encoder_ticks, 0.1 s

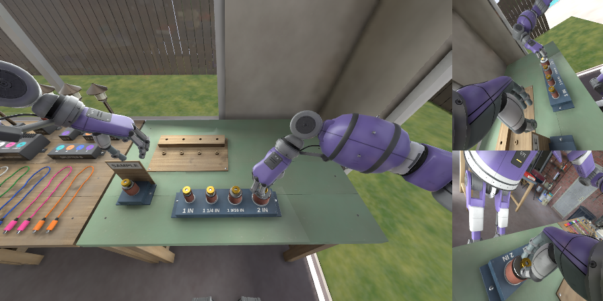R joints 85 50 -76 106 107 -76 -75, 377 -120 96, 0 0 -100, -55 83 0, 16, tips 13 31 124, 24 60 125, 7 63 126, -10 41 57. L joints 81 77 -53 114 108 -69 -39, 415 253 218, 0 1 -100, -34 94 1, 31, tips 15 -24 125, 24 -70 125, 6 -70 125, -10 -41 66. Torso joints 461. Base. Head 0 48. Camera 151 0 527, 67 0 -74, 0 -100 0
3012,2617,1188,3250,3262,1182,1196,16,13,31,124,24,60,125,7,63,126,-10,41,57,2964,2926,1447,3342,3282,1265,1606,31,15,-24,125,24,-70,125,6,-70,125,-10,-41,66,461,0,0,2048,2047,2594

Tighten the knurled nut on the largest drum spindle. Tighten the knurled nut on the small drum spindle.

2994,2651,1197,3290,3235,1251,1298,1,18,59,113,22,49,120,6,47,118,-10,41,57,2964,2926,1447,3342,3282,1265,1606,31,15,-23,125,24,-69,125,6,-70,125,-10,-41,66,461,0,0,2048,2048,2594
